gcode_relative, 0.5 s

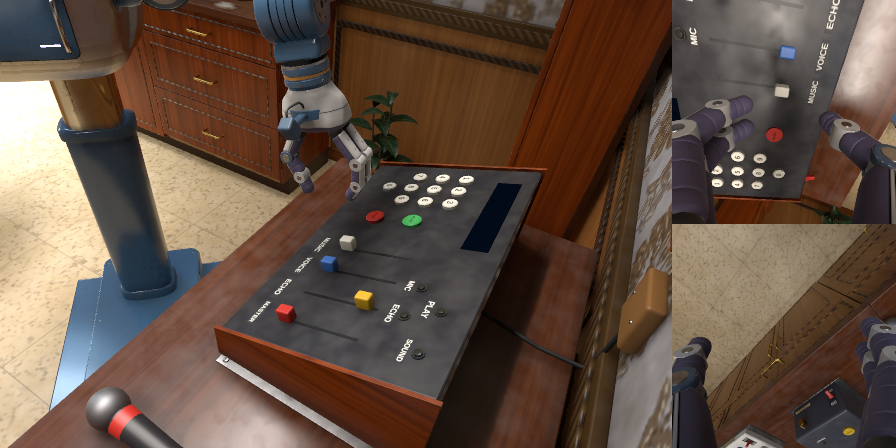R 659 -225 1114, 0 0 -100, 0 100 0, 126, tips 0 -75 146, 12 74 147, -12 74 147. L 505 437 1063, 19 20 -96, -61 -75 -27, 58, tips 0 40 145, 12 -34 146, -12 -34 146. Camera 1017 295 1444, -73 22 -65, 24 97 5

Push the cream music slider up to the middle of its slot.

T2 G91 G1 X5.2 Y10.5 Z-28.1 A2.0 B-0.4 C-4.7 S66.2
T2 M100 (thumb) 0.0 -0.7 -0.4
T2 M100 (index) 0.0 -2.4 -0.4
T2 M100 (middle) 0.0 -2.4 -0.4
